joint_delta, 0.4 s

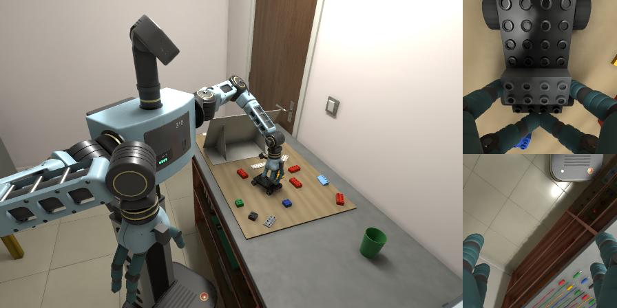R joints 152 79 -127 123 -68 105 133, 348 -323 1252, 0 0 -100, 0 100 0, 112, tips 19 -66 131, 19 66 131, -19 66 131, -19 -66 131. L joints 80 100 -116 112 -102 49 89, 321 454 927, 12 -5 -99, 28 96 -2, 56, tips 18 33 130, 19 -40 131, -19 -5 125, -19 5 125. Torso joints 838. Base. Camera 624 -522 1702, -41 74 -53, 86 51 4

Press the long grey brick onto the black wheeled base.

R501499501499502501500500m500500500 L499512505512497501499485t500470491i500549482m500516489r500484489 B500500500
